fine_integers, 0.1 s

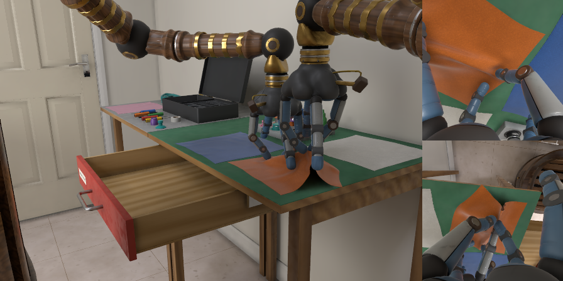R 570 -66 904, 0 0 -100, -69 73 0, 0, tips 0 -2 178, 121 0 175, 0 17 177, -121 0 174. L 632 97 838, -1 0 -100, -84 54 0, 26, tips 0 21 179, 143 0 159, 0 -25 178, -145 0 159. Base. Camera -70 -560 1134, 58 78 -26, 80 -60 -3
56994,-6560,90355,11623,-29157,2,0,0,-196,17755,12112,-5,17476,-3,1695,17717,-12058,7,17424,63154,9743,83826,15073,-27499,-24,2649,0,2147,17870,14333,-6,15930,15,-2462,17830,-14485,-3,15869,0,0,0

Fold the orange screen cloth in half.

56982,-6555,90365,11623,-29158,4,0,0,41,17624,12186,-5,17397,-5,1259,17505,-12069,7,17415,63176,9716,83731,15077,-27511,19,2459,0,2374,17915,14565,-6,15721,15,-2036,17874,-14645,-3,15734,2,2,0
